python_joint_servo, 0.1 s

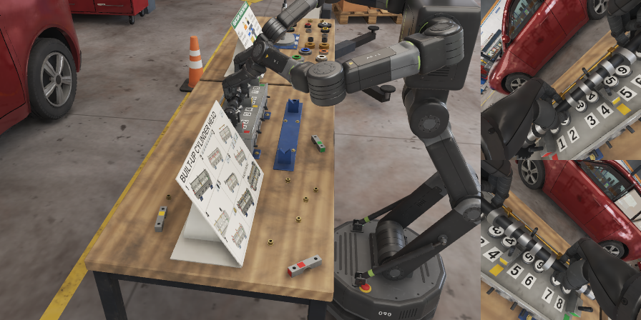R joints 96 26 -116 80 61 -43 66, 619 -113 174, 4 1 -100, 99 15 5, 3, tips 16 34 124, 16 59 126, 7 45 63, -10 42 56, -22 42 51. L joints 75 25 -83 79 45 -62 54, 616 81 174, 5 0 -100, -99 14 -5, 4, tips 17 -34 124, 16 -60 126, 7 -45 62, -10 -42 56, -22 -42 51. Torso joints 375. Base. Camera 329 1465 860, 16 -82 -55, -98 -18 -1
right.servo_j([1.676, 0.456, -2.029, 1.402, 1.059, -0.754, 1.151])
right.gripper.move(0.003)
right.move_thumb(0.016, 0.034, 0.124)
right.move_index(0.016, 0.059, 0.126)
right.move_middle(0.007, 0.045, 0.063)
right.move_ring(-0.010, 0.042, 0.056)
right.move_little(-0.022, 0.042, 0.051)
left.servo_j([1.313, 0.435, -1.444, 1.387, 0.786, -1.088, 0.941])
left.gripper.move(0.004)
left.move_thumb(0.017, -0.034, 0.124)
left.move_index(0.016, -0.060, 0.126)
left.move_middle(0.007, -0.045, 0.062)
left.move_ring(-0.010, -0.042, 0.056)
left.move_little(-0.022, -0.042, 0.051)
torso.move(0.375)
base.move(0.000, 0.000, 0.000)

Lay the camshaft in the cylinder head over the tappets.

right.servo_j([1.665, 0.457, -2.029, 1.411, 1.037, -0.753, 1.169])
right.gripper.move(0.000)
right.move_thumb(0.019, 0.066, 0.109)
right.move_index(0.023, 0.023, 0.107)
right.move_little(-0.021, 0.042, 0.051)
left.servo_j([1.306, 0.437, -1.444, 1.389, 0.778, -1.082, 0.942])
left.gripper.move(0.000)
left.move_thumb(0.019, -0.066, 0.109)
left.move_index(0.022, -0.024, 0.106)
left.move_ring(-0.011, -0.042, 0.056)
